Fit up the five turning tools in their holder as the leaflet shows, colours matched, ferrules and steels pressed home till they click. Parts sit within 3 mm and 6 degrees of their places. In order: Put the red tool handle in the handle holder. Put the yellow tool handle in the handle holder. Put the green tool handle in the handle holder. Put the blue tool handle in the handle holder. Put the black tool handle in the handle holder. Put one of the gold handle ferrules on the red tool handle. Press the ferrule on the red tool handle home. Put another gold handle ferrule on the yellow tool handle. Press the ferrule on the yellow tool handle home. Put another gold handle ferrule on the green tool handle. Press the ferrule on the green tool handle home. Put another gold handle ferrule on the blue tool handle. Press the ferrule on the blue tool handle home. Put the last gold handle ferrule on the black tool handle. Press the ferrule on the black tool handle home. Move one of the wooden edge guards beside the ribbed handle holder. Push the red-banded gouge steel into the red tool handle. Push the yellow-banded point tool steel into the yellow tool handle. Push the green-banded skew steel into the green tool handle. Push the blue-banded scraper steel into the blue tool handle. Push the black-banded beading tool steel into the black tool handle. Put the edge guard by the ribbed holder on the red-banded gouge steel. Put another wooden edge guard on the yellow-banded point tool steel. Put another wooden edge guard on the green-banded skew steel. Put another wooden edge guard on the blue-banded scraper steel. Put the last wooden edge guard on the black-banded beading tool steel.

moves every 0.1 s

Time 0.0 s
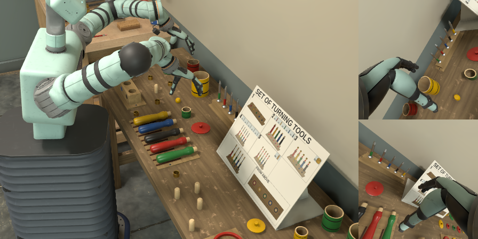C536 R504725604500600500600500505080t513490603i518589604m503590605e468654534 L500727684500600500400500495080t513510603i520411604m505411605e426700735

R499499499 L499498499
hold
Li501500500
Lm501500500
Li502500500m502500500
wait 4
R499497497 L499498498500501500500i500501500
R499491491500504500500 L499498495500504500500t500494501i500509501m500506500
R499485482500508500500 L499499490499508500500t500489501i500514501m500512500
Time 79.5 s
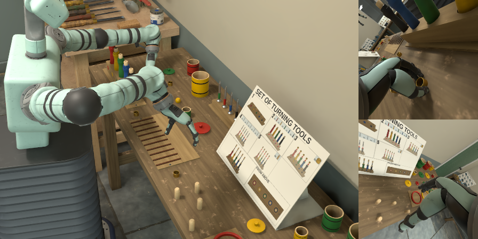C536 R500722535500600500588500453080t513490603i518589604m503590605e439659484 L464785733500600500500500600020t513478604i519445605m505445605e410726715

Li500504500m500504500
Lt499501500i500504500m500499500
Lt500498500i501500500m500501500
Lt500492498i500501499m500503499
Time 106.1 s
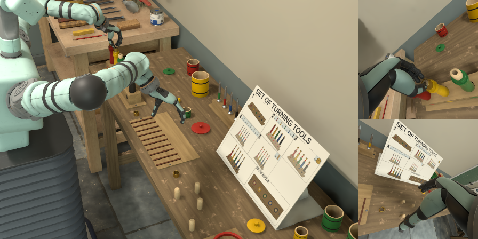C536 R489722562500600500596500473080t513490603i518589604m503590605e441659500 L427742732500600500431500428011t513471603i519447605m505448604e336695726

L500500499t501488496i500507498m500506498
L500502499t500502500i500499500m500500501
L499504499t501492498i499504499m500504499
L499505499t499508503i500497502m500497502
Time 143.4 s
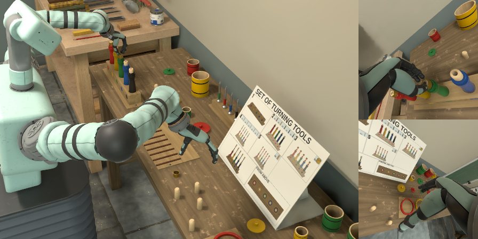C536 R512722513500600500597500474080t513490603i518589604m503590605e464659450 L434743716500600500435500424013t513473604i520448605m506446605e348689674

Lt500501500i500501500m500501500
Lt501492497i499505499m500505498
Lt499507502i501497501m500499501
Lt499505502
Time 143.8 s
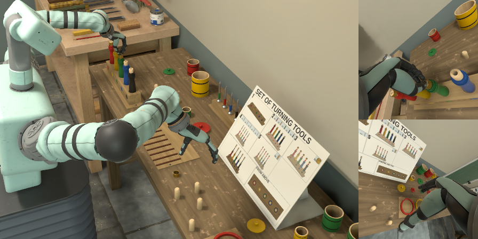C536 R512722513500600500597500474080t513490603i518589604m503590605e464659450 L433743716500600500435500424003t514467602i519452604m505450604e348689674

hold
L500499498500500499500m500499501
L500500498
L499501499
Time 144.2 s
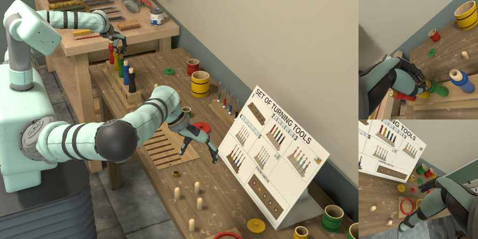C536 R512722513500600500597500474080t513490603i518589604m503590605e464659450 L434743716500600500435501424011t512473604i520449605m505448605e348689674

L499504499
L499506499
L499508499
L499510499m501498502
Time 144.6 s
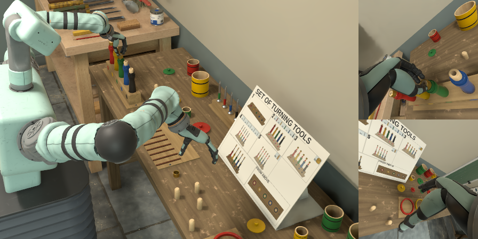C536 R512722512500600500597500474080t513490603i518589604m503590605e464659450 L434743716501600501435501424011t512473605i520449605m505449604e348690674

L499512499
L499513499m501498503
L499513500m501497504
Lt501499500
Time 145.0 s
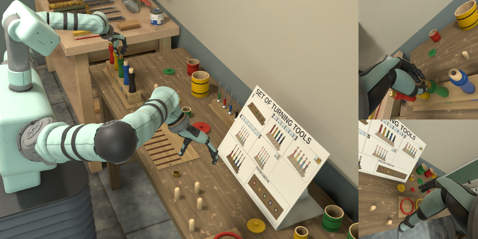C536 R512722512500600500597500474080t513490603i518589604m503590605e464659450 L434744716501600502435502424012t512474605i520449605m505450603e348690674

hold
Li499499501m500496505
Lm500495505
L499510499t500497499
L498504499497500502500m500494505
L498501500496500502500t500501499i501497499m501489505
L499499500t500503500m501489505
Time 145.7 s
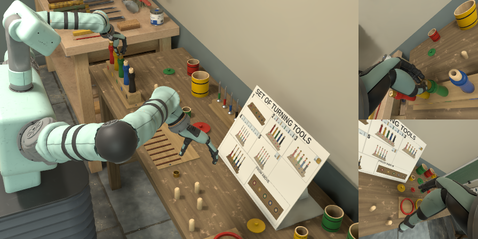C536 R512722512500600500597500474080t513490603i518589604m503590605e464659450 L434743716500600500435499424012t513473604i519447606m505449605e349690674

L499493498t500506501i501495500m501487504
L500483497t500510501i500491500m500482502
L510476491t500509500m500489498
L523478479m499499497
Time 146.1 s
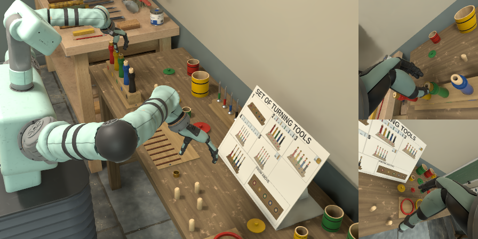C536 R512721513500600500596500474080t513490603i518589604m503590605e464659450 L436737714499600499435498424033t513481605i520439605m506431608e350689674

L533489471500499500500m500505497
L538501468
L538511468500499500500m500503499
L536518468
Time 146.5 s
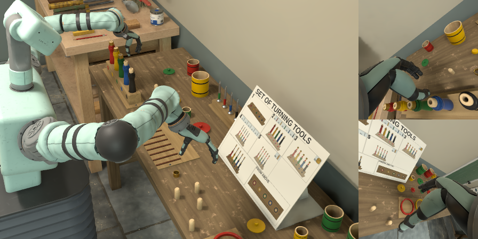C536 R512722513500600500597500474080t513490603i518589604m503590605e464659450 L450736703499600498436498423035t513484604i520437605m506436605e362698677

L534523470
L533527472500499499500
L530532474
L527536476
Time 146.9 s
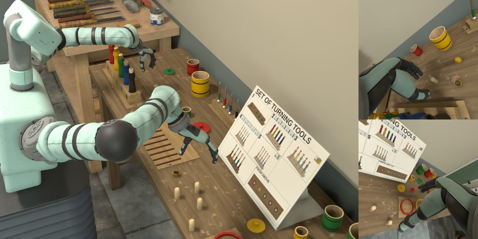C536 R512722513500600500597500474080t513490603i518589604m503590605e464659450 L467750689499600498437498422035t513484604i520437605m505437605e377709675

L522539480
L517542484500499500500
L510539489
L504530494
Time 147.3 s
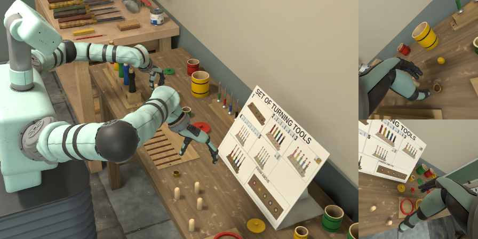C536 R512722513500600500597500474080t513490603i518589604m503590605e464659450 L475768681498600498438497422035t513484604i520437605m505437605e386720671

L500518498
L499507500
hold
hold
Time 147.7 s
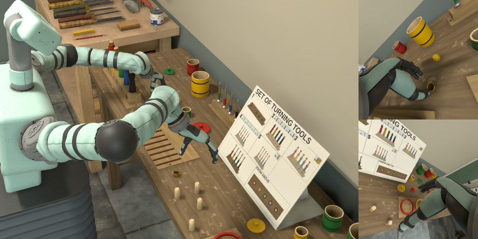C536 R512722513500600500597500474080t513490603i518589604m503590605e464659450 L475773681499600498438498422035t513484604i520437605m505437605e386722670

hold
hold
hold
L499499500
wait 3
L498506500501500499500
L498513500
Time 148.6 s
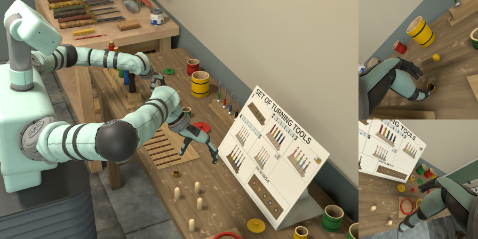C536 R512722513500600500597500474080t513490603i518589604m503590605e464659450 L475775681499600499438499422035t513484604i520437605m505437605e386723670

L498517500501500499500
L498518500
L498515500
L499511499
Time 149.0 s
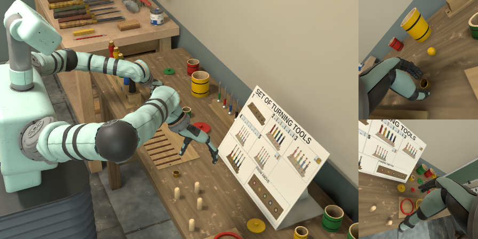C536 R512722513500600500597500474080t513490603i518589604m503590605e464659450 L475783682500600499438500422035t513484604i520437605m505437605e386727668

L499505499
L499500500501500500500
hold
Lt500498500i500503500m500503500
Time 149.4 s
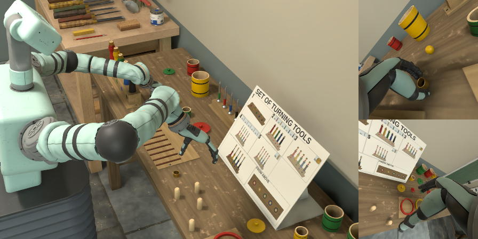C536 R512722513500600500597500474080t513490603i518589604m503590605e464659450 L475784682500600500438500422035t513484604i520437605m505437605e386728668

Lt500496500i500505500m500505500
Lm500505500
Lt500496500i500505500m500505500
Lt500496500i500505500m500505500
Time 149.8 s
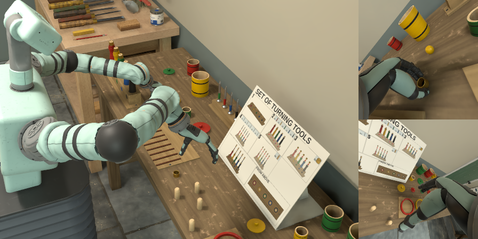C536 R512722513500600500597500474080t513490603i518589604m503590605e464659450 L475784682500600500438500422026t513481604i520442605m505442605e386728668

Li500505500m500505500
Lt500496500i500505500m500505500
Lt500496500i500505500m500505500
Lt500498500i500505500m500505500
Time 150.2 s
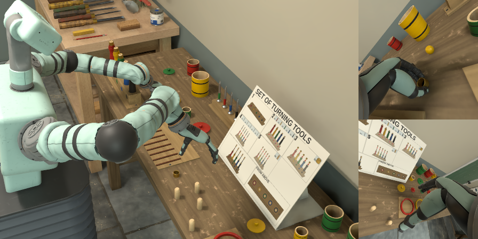C536 R512722513500600500597500474080t513490603i518589604m503590605e464659450 L475784682500600500438500422018t513478604i520447606m505447605e386728668

Li500501499m500501499
Lt500493498i499503498m500502498
Lt501488497i499504498m500503498
Lt501487496m500505498
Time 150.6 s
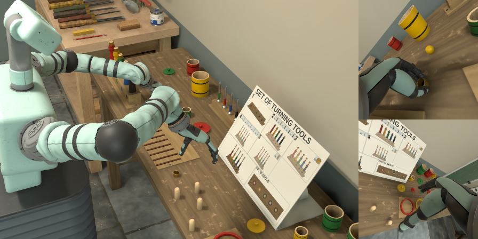C536 R512722513500600500597500474080t513490603i518589604m503590605e464659450 L475784682500600500438500422017t513478604i520448605m506448605e386728668

Li499506499
Lt501489497m499506498
hold
hold
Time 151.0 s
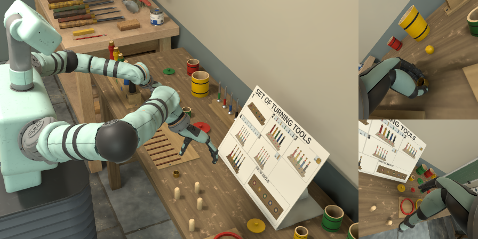C536 R512722513500600500597500474080t513490603i518589604m503590605e464659450 L475784682500600500438500422015t513476604i520448606m505448605e386728668

L499487500500501500500
L498473500500503500500e497484507
L495460502500507500500
L491452504500511500500
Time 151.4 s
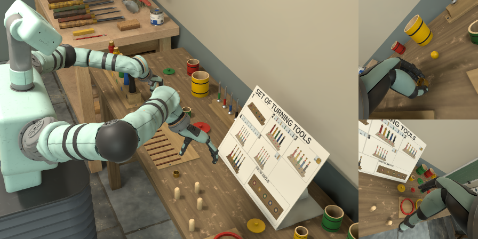C536 R512722513500600500597500474080t513490603i518589604m503590605e464659450 L474774682500600500434500425015t513476604i520448606m505448605e384722671

L486449506500514500500
L483449508499516500500
L481451510499518500500
L479453511500519500500
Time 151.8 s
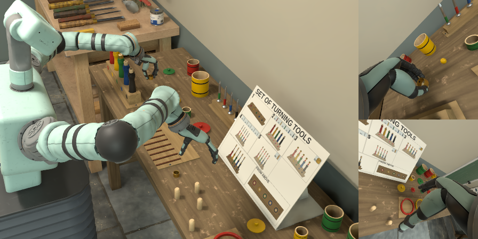C536 R512722513500600500597500474080t513490603i518589604m503590605e464659450 L467753686500600500418500443015t513476604i520448606m505448605e373708676

L477457512500518500500
L477461512499518500500
L477466512499519500500
L476470512499519500500
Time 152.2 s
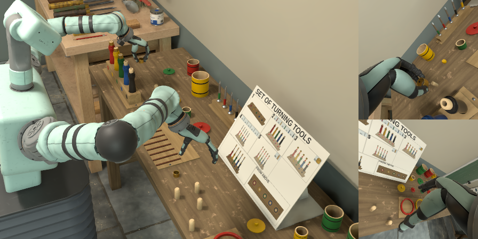C536 R512722513500600500597500474080t513490603i518589604m503590605e464659450 L457737691500600500405500468015t513476604i520448606m505448605e362698677

L476474512500518500500
L477479512500518500500
L478486511500519500500
L479493511500518500500
